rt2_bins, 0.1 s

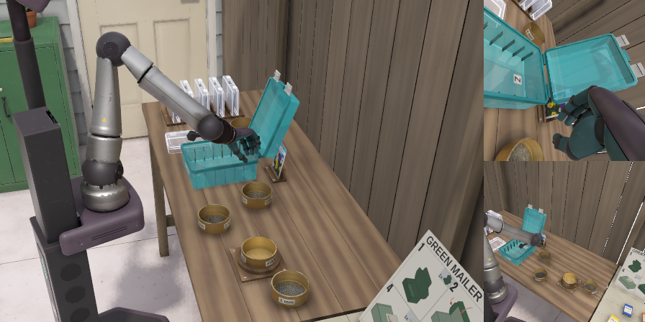R 516 -62 152, 38 -16 -91, 75 64 20, 20, tips 15 29 124, 21 64 125, 4 64 125, -12 65 122, -27 67 109. Base. Camera -308 -1398 1117, 44 72 -53, 86 -51 0

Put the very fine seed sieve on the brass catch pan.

0 131 127 121 120 135 154 201 128 128 128 128 128 128 128 128 128 128 128 128 128 128 128 128 128 128
